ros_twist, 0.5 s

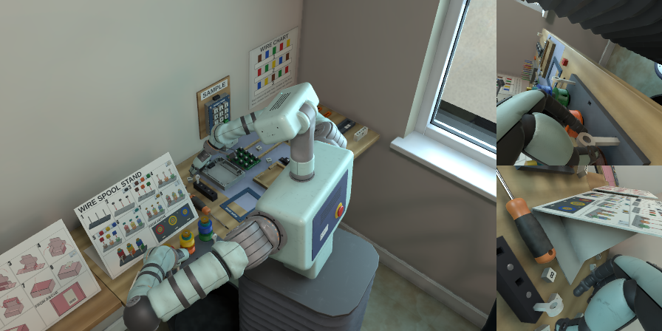R 552 -204 87, 36 -8 -93, 22 98 0, 20, tips 13 17 104, 13 62 105, 5 37 63. L 359 175 63, 37 -9 -93, 22 97 0, 8, tips 13 -25 104, 13 -53 105, 6 -38 53. Base. Camera -379 940 1441, 39 -63 -67, -85 -52 0

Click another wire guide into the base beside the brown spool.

right_twist: {linear: {x: 0.000, y: 0.000, z: 0.000}, angular: {x: 0.00, y: 0.00, z: 0.00}}
right_gripper: {position: 0.020}
right_thumb: {thumb_x: 0.000, thumb_y: 0.000, thumb_z: 0.000}
right_index: {index_x: 0.000, index_y: 0.000, index_z: 0.000}
right_middle: {middle_x: 0.000, middle_y: 0.000, middle_z: 0.000}
left_twist: {linear: {x: 0.000, y: 0.000, z: 0.000}, angular: {x: 0.00, y: 0.00, z: 0.00}}
left_gripper: {position: 0.013}
left_thumb: {thumb_x: -0.002, thumb_y: 0.026, thumb_z: 0.005}
left_index: {index_x: -0.003, index_y: -0.028, index_z: 0.007}
left_middle: {middle_x: 0.000, middle_y: 0.000, middle_z: 0.000}
cmd_vel: {linear: {x: 0.000, y: 0.000}, angular: {z: 0.000}}
